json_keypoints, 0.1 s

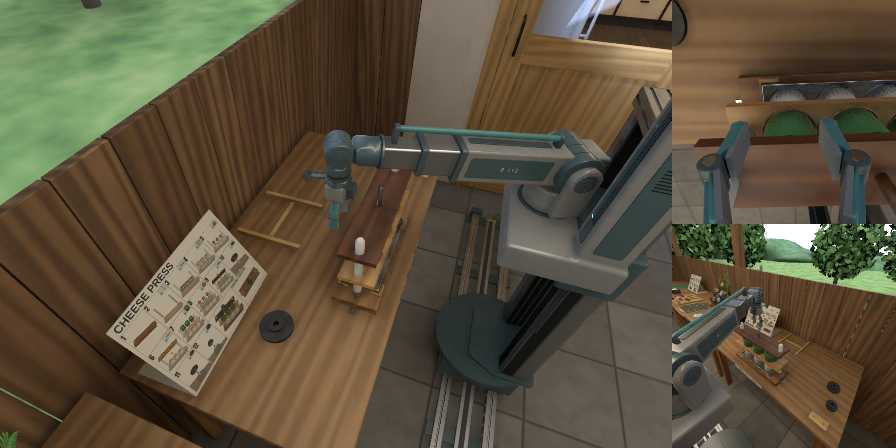R 595 247 280, 0 1 -100, -1 -100 -1, 62. Base. Camera 335 935 1030, 25 -64 -73, -94 -35 -1
{"arm": {"points": [595.3, 246.6, 399.7, 595.8, 288.2, 279.9, 594.9, 206.5, 279.4]}, "base": [0.0, 0.0, 0.000]}

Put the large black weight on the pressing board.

{"arm": {"points": [596.0, 247.4, 399.1, 596.4, 288.8, 279.3, 595.4, 207.1, 278.9]}, "base": [0.6, 59.2, 0.000]}
